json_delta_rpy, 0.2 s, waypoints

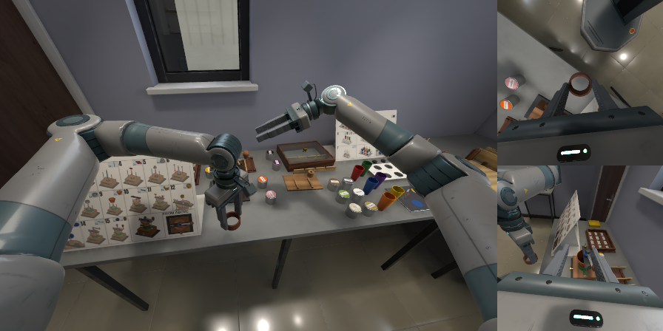R 692 22 359, -10 89 -45, 99 10 -1, 56. L 459 96 168, 0 0 -100, -86 52 0, 57. Base. Camera 143 7 640, 78 8 -62, 10 -100 0

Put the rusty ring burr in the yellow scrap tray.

{"right": {"position": {"x": 0.1, "y": 0.9, "z": -0.1}, "rotation": {"roll": -0.1, "pitch": 0.0, "yaw": 0.0}}, "left": {"position": {"x": 0.0, "y": 0.4, "z": 0.4}, "rotation": {"roll": -0.1, "pitch": 0.0, "yaw": 0.0}, "grip": 0.37}, "base": {"forward": -21.3, "left": 58.8, "turn_left": -3.4}}
